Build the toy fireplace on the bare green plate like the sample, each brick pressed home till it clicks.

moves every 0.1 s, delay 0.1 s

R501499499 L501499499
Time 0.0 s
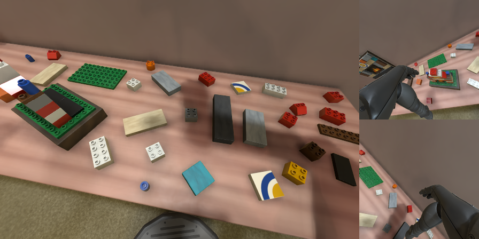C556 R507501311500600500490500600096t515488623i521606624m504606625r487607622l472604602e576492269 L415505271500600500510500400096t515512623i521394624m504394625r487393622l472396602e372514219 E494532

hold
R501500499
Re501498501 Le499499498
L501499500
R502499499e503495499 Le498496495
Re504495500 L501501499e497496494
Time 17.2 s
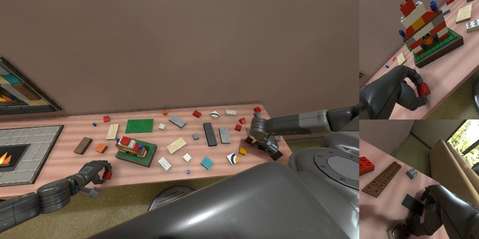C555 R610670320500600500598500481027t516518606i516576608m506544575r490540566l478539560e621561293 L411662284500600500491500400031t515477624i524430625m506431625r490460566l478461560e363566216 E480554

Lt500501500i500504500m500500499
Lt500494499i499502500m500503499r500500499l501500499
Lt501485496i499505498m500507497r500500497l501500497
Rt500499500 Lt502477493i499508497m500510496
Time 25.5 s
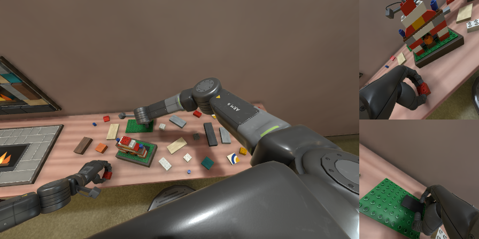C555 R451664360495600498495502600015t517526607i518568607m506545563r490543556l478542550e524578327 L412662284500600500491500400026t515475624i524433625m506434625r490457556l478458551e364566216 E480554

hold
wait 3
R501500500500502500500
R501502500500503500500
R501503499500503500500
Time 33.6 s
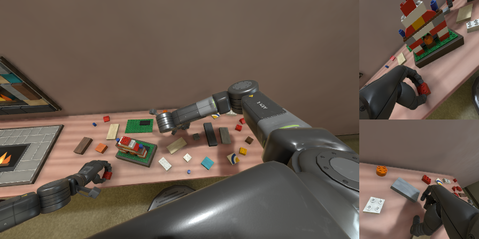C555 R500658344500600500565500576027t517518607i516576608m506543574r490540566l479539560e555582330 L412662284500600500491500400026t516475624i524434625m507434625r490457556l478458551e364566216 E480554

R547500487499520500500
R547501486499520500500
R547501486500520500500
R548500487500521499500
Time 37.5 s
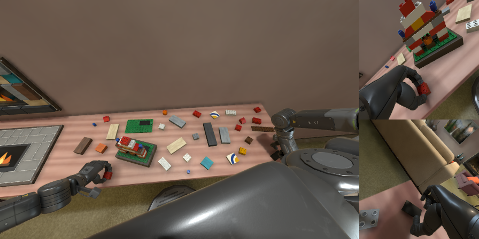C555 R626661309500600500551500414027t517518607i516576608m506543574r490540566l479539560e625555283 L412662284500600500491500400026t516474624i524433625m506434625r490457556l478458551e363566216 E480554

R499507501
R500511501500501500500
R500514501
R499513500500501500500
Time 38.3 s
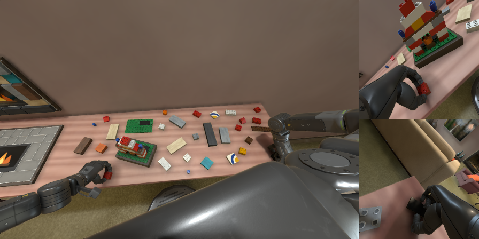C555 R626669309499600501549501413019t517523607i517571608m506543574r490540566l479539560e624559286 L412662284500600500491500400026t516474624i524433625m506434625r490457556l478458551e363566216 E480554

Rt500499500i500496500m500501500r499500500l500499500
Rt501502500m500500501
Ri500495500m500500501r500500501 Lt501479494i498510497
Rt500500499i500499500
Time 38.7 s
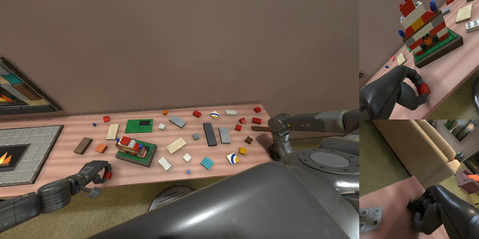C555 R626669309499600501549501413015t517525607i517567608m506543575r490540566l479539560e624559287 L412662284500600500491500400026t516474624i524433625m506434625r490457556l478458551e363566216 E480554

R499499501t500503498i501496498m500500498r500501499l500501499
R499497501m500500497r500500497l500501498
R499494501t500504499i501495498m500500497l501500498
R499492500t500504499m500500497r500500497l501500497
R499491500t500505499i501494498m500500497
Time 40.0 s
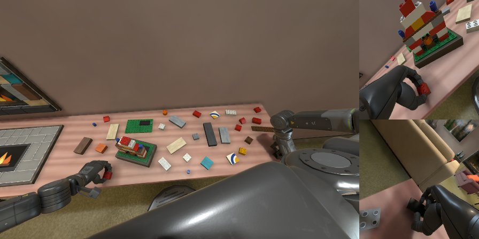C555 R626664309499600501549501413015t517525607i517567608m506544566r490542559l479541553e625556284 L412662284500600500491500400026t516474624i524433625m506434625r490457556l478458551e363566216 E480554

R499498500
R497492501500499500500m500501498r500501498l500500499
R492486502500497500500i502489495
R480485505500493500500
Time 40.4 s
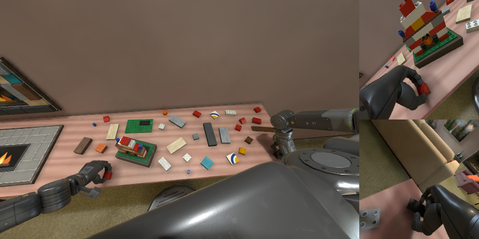C555 R625663309499600501550501413015t517525607i517567608m506545564r490543557l478542552e625556284 L412662284500600500491500400026t516474624i524433625m506434625r490457556l478458551e363566216 E480554

R468487508500488500500
R457490511500484500500t501510496
R451492513500481500500
R448494514500480500500i502490495
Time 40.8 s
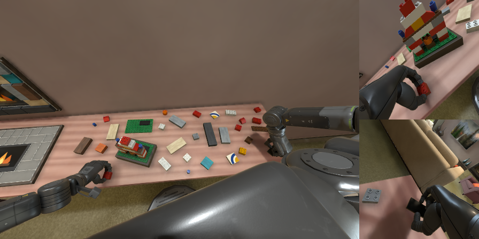C555 R613658312499600501563501422016t517525607i517567608m506545563r490543556l478541551e625556285 L412662284500600500491500400026t516474624i524433625m506434625r490457556l478458551e363566216 E480554

R447495514500480500500t500510496 Lt500479494
R448496514500480500500
R449497513500480500500e481517529
R448498513500480501500
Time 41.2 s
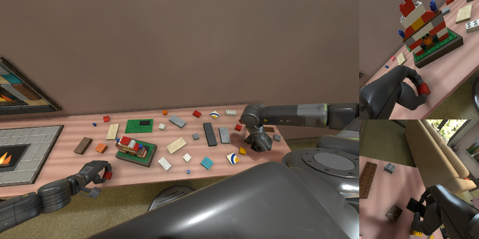C555 R592655318499600501583501444016t517525607i517567608m506545563r490543556l478541551e620563293 L412662284500600500491500400026t515475624i524433625m506434625r490457556l478458551e363566216 E480554

R448498514500481500500
R448499513500481500500
R448499514500480501500
R448499514500480501500
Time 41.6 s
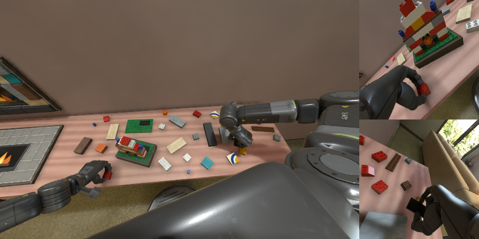C555 R570655323499600500595501469016t517525607i517567608m506545563r490543556l478541551e609571306 L412662284500600500491500400026t514475624i524433625m506434625r490457556l478458551e363566216 E480554

R449499513500480501500
R449500513500480501500
R449500513501480500500e456504528
R449500512501480500500e452494530
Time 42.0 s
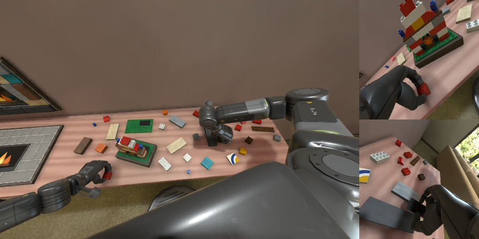C555 R549655329497600499600503499016t517525607i517567608m506545563r490543556l478541551e594578317 L412662284500600500491500400026t514475624i524433625m506434625r490457556l478458551e363566216 E480554

R449499513500480501500e452492526
R450500513500481501500e455497519
R450500513500481501500
R450500513501480501500
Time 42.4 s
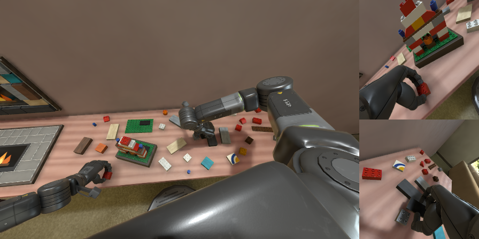C555 R527655334497600499596503528016t517525607i517567608m506545563r490543556l478541551e574576328 L412662284500600500491500400026t515475624i524433625m506434625r490457556l478458551e364566216 E480554

R449500513501480501500
R449500513501480501500
R449500513501480501500 Lt502479494
R450500512501480501500
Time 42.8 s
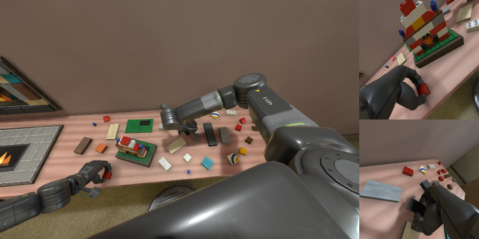C555 R505655340497600499584503554016t517525607i517567608m506545563r490543556l478541551e556576332 L412662284500600500491500400026t514475624i524433625m506434625r490457556l478458551e364566216 E480554

R450500513501480501500
R450501513500480501500
R450501513500480501500
R450501512501480501500e468504493
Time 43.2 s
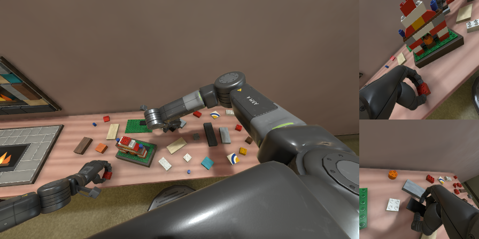C555 R484656345497600498564503576016t517525607i517567608m506545563r490543556l478541551e540576332 L412662284500600500491500400026t515475624i524433625m506434625r490457556l478458551e364566216 E480554

R451501512501481501500e470504492
R451502513501480502500e469503491
R451502513501480502500
R451503513501480502500
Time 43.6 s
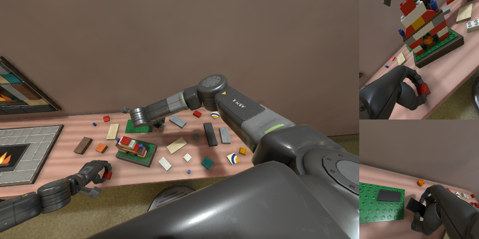C555 R462657351497600498540503592016t517525607i517567608m506545563r490543556l478541551e526577328 L412662284500600500491500400026t515475624i524433625m506434625r490457556l478458551e364566216 E480554

R451504512501481501500e468509483
R451504512501481501500e470520478
R455506511501482502500e472522476
R466509509501486502500e474517477
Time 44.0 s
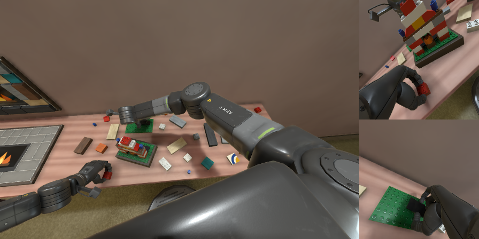C555 R441659356497600497512503599016t517525607i517567608m506545563r490543556l478541551e513580321 L412662284500600499491499400026t515475624i524433625m506434625r490457556l478458551e364566216 E480554

R478510506501491501500
R489510503501495501500
R497509501
hold
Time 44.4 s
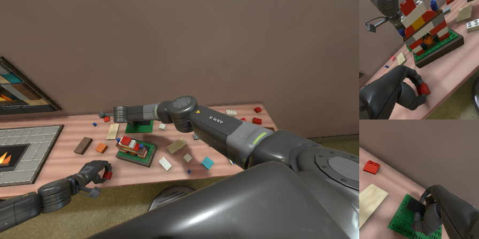C555 R429663359496600498496502600016t517525607i517567608m506545563r490543556l478541551e504585313 L413662284500600499491500400026t515475624i524433625m506434625r490457556l478458551e364566216 E480554

R502501500
hold
hold
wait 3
R503499499
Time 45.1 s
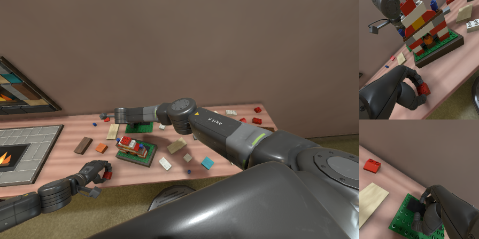C555 R429664359496600498496502600016t517525607i517567608m506545563r490543556l478541551e503586312 L412662284500600499491499400026t515475624i524433625m506434625r490457556l478458551e364566216 E480554

R504499498
Lt503479494
hold
hold
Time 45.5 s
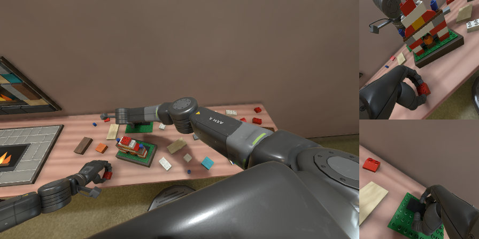C555 R430664359496600498496502600016t517525607i517567608m506545563r490543556l478541551e504586313 L412662284500600499491499400026t515475624i524433625m506434625r490457556l478458551e364566216 E480554

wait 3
R502500500499500502500
R502502500499501503500
R503503500499501503500
R502503500
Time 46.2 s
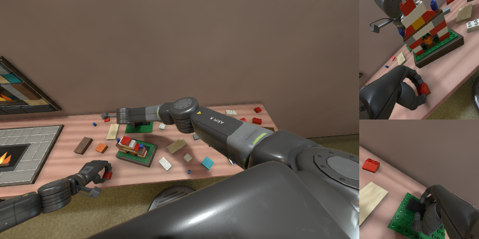C555 R430665359493600497497503600016t517525607i517567608m506545563r490543556l478541551e505587313 L412662284500600499491499400026t515475624i524433625m506434625r490457556l478458551e364566216 E480554

R502502500
R501501499
hold
hold
hold
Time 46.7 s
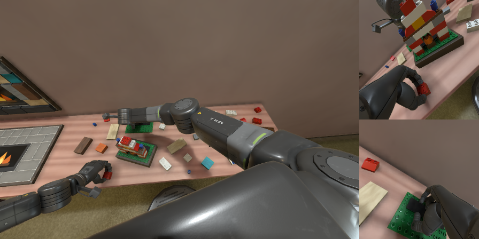C555 R430666359492600497497503600016t517525607i518567608m506545563r490543556l478541551e506587313 L412662284500600499491499400026t515475624i524433625m506434625r490457556l478458551e364566216 E480554

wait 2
Rt500506498i501495498
Rt501500500i500499500
R501498499t500499500i500501500
R501497499t500498500i500502500
R501493500t499497500i499503500
R501490500t500504499i500496499m500498512r500497510l501498508
R501492500t500506499
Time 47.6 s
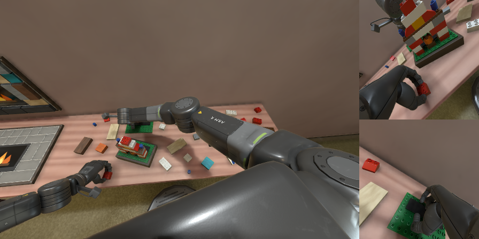C555 R430665359492600497497503600019t517523607i517569608m506545563r490543557l478541552e506587314 L412662284500600499491499400026t515475624i524433625m506434625r490457556l478458551e364566216 E480554

R501496500500500499500i501495500
R502498500501500498500t500503500i500495500
R501499499501500498500i500495500
R501499498501500498500t500502500i500495500
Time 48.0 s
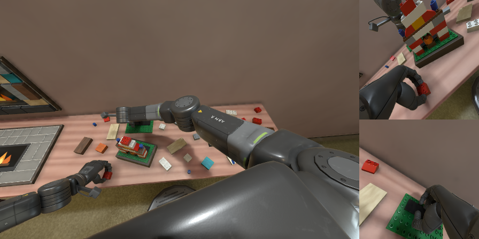C555 R431663359494600497497502600008t517529606i518562608m506543574r490540566l479539559e506586314 L412662284500600499491499400026t515475624i524433625m506434625r490457556l478458551e364566216 E480554

R501500498501500497500t500503500i500495500
R502499499501500497500t500504500i500495500
R502499499501500498500t500504500i500495500
R501499499501500498500t500504500i501495500
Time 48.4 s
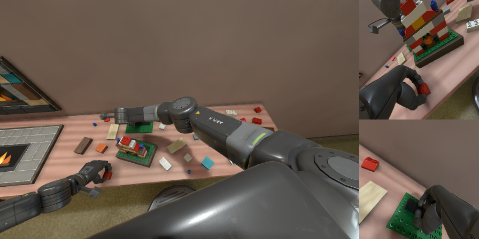C555 R431664359498600498497501600001t517533607i519556608m507543574r490540566l479539559e504586313 L412662284500600499491499400026t515475624i524433625m506434625r490457556l478458551e364566216 E480554

R501499499501500498500t500503500i500496500
Rt500503500i500497500
R502500499t500503500
R501504499t500504500
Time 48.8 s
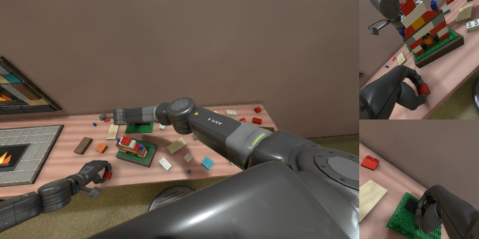C555 R431664359500600500497500600000t517537607i519552608m507543574r490540566l479539559e503586312 L412662284500600499491500400026t515475624i524433625m506434625r490457556l478458551e364566216 E480554

R501510499t500505499
R501513499t500500499i500499499
R502515499t501503498i501496498m500501499r500500499
R502516498t501507496i501493496m500500497r500500497l500500497
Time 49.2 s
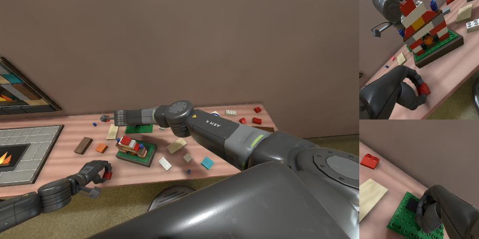C555 R430666359500600500497500600000t517539605i519551606m507543574r490540566l479539559e501587311 L412662284500600500491500400026t515475624i524433625m506434625r490457556l478458551e364566217 E480554

R502514498499500499500t502511495i502490495m500500497
R501507498m500500497r500500497
R502500497m500500497r500500497l501501498
R504495497m500500497r500500497l501501498
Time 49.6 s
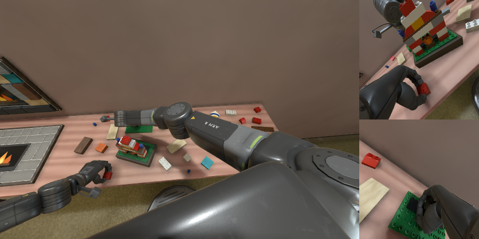C555 R430667359500600500497500600000t517540605i520550606m507543571r490540562l479540556e500588309 L412662284500600500491500400026t515475624i524433625m506434625r490457556l478458551e364567217 E480554

R503492496m500500497r500500497l501501498
R502495495t503511494m500500497r500500497l500500498
R502501494m500500497l500500498
R501509495m500500497r500501498l500500498
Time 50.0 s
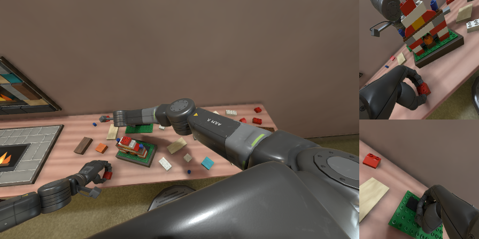C555 R431666357500600500497500600000t516540606i520550607m507544567r490540559l479540553e502586311 L412662284500600499491499400026t516475624i524433625m506434625r490457556l478458551e364566216 E480554

R501513498m500500497l500501498
R501512498t502507497i501494497m500500497r500501497l500501498
R502512498t501502500i500499500m500500497l500501498
R501508498t501501501i500500501m500501500r499502499l500501500
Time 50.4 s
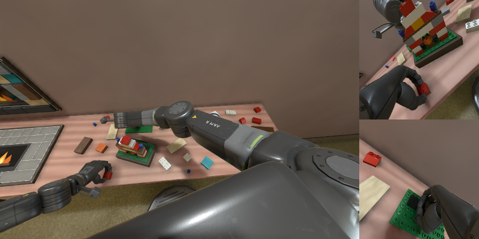C555 R430667358500600501497499600000t517540605i521549606m507544563r491541556l479541551e501588311 L412662284500600500491500400026t516475624i524433625m506434625r490457556l478458551e364567217 E480554

R501502498t501505499i500496499m500501503r499501502l500499502
R501496499t502510496i501492497
R502489499t502511494i502491495m500500501l500500501
R507482499t502506496i501496496m500500502r500500502l501500502e513497513
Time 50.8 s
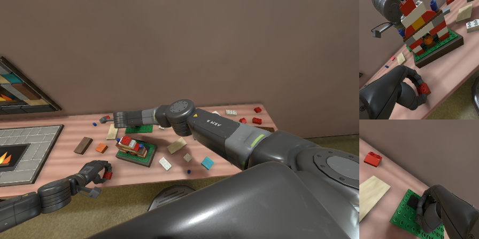C555 R431666356500600500497500600000t517540606i520550607m507544565r490542557l478541552e502587311 L413662284500600499491499400026t516475624i524433625m506434625r490457556l478458551e364566216 E480554

R512479500t501497499i499506499l500500503e520499516
R513482501t501491502i498513501m499499507r500498506l501498505e519500513
R510487501t500490502i498512502m499500506r500500504l500499503e512497509 Lt500479494i499509498
R507493500m500501504r500501504l500500502e507496506
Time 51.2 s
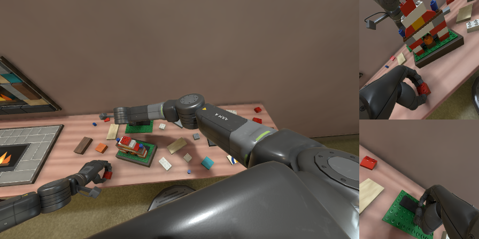C555 R435659357500600500497500600002t518535606i518559607m506544570r490541562l478540556e509586317 L412662284500600499491499400026t516475624i524433625m506434625r490457556l478458551e364566216 E480554

R504497499m500500502r500500502l500500502
Rm500500502
Rr500499501
R501498500m500500501r500499501
Rl501499501
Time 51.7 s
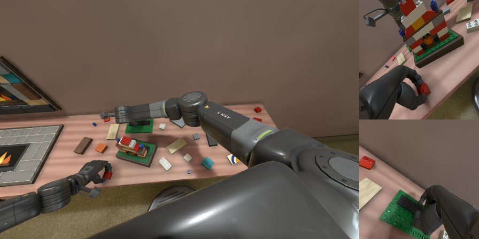C555 R436658357501600500497500600009t517530607i518564608m506544573r490541565l478540559e512585319 L412662284500600499491500400026t515474624i524433625m506434626r490457556l478458551e364566216 E480554

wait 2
Rt500499501i499501502m500500501
Rt501493509i499510511m499500512
Rt501482516i500524517m498514535
Rt500469515i504534512m498537546
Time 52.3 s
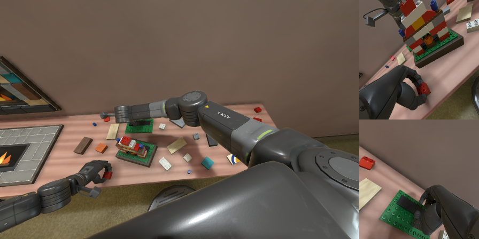C555 R436657357501600500497500600012t518528610i517567613m506543578r490540566l479539560e511585319 L412662284500600499491499400026t515474624i524433625m506433626r490457556l478458551e364566216 E480554

Rt498469507i505528504m500557535
Rt498479500i506515499m502542514
Rt498490499i503506499m502525501
Rt498495499m501511499
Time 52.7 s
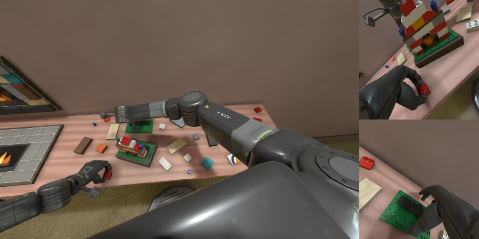C555 R436657357501600500497500600092t517493624i522604625m505596626r490540566l479539560e511585319 L412662284500600499491499400026t515474624i524433625m506433626r490457556l478458551e364566216 E480554

hold
hold
R502496499
R502484500500501500500
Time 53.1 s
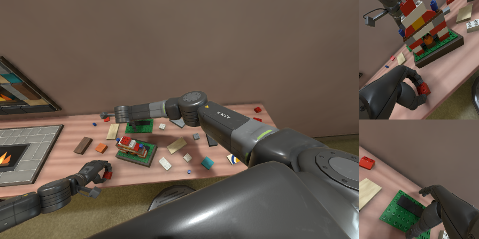C555 R436657357501600500497500600096t515488623i523606624m506606625r490540566l479539560e511585319 L412662284500600499491499400026t515474624i524433625m506433626r490457556l478458551e364566216 E480554

R503466501
R504452500500501500500e509480513
R505452499500501500500e510482512
R504469498500501500500
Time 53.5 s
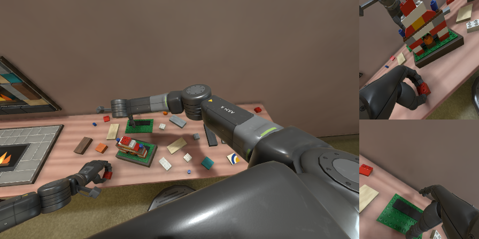C555 R437645357501600500498500600096t515488623i523606624m506606625r490540566l479539560e515579323 L413662284500600499491499400026t515474624i524433625m506433626r490457556l478458551e364566216 E480554

R503487499
hold
hold
hold
